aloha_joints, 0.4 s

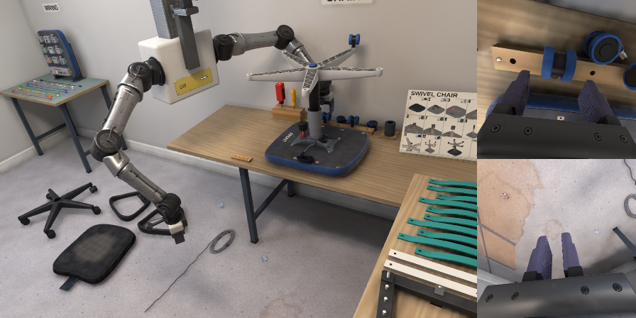R joints 56 55 -105 78 76 -45 -39, 436 -435 630, -1 0 -100, -94 33 1, 18. L joints 63 84 -107 83 84 -47 110, 333 657 746, -1 11 -99, 97 25 2, 70. Torso joints 325. Base. Camera 1513 -859 1640, -69 50 -52, 65 75 -14
[1.100, 1.460, -1.865, 1.453, 1.463, -0.823, 1.916, 0.74, 0.973, 0.964, -1.836, 1.359, 1.324, -0.780, -0.688, 0.19, 0.325, 0.000, 0.000, 0.000]

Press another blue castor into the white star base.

[0.995, 1.391, -1.859, 1.252, 1.812, -0.717, 1.583, 0.65, 0.973, 0.964, -1.836, 1.358, 1.325, -0.779, -0.688, 0.19, 0.325, 0.000, 0.000, 0.000]
